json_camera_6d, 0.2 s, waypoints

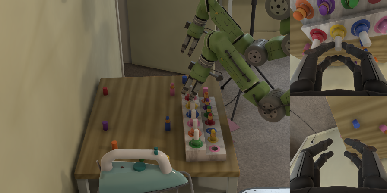R 198 -216 1905, -28 75 60, -34 50 -79, 27, tips 18 -22 147, 18 22 147, -18 21 146, -18 -22 147. L 171 -13 1622, -36 74 57, -25 51 -82, 11, tips 18 12 147, 18 -15 146, -18 -7 144, -18 4 143. Base. Camera 946, -5 -85 -52
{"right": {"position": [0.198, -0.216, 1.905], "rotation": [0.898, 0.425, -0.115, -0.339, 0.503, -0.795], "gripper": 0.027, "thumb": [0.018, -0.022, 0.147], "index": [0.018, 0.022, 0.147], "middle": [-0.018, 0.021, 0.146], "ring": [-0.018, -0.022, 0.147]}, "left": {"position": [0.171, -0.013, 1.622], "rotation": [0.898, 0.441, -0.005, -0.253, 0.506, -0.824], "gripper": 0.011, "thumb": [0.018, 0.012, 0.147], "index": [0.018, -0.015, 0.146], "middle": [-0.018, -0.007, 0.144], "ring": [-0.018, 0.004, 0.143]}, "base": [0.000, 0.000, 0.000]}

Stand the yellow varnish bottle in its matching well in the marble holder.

{"right": {"position": [0.199, -0.216, 1.905], "rotation": [0.898, 0.425, -0.115, -0.339, 0.503, -0.795], "gripper": 0.028, "thumb": [0.018, -0.022, 0.147], "index": [0.018, 0.022, 0.147], "middle": [-0.018, 0.021, 0.146], "ring": [-0.018, -0.021, 0.146]}, "left": {"position": [0.171, -0.011, 1.624], "rotation": [0.898, 0.440, -0.005, -0.253, 0.506, -0.824], "gripper": 0.000, "thumb": [0.018, 0.006, 0.144], "index": [0.019, -0.006, 0.143], "middle": [-0.018, -0.002, 0.141], "ring": [-0.018, 0.000, 0.141]}, "base": [0.000, 0.000, 0.000]}
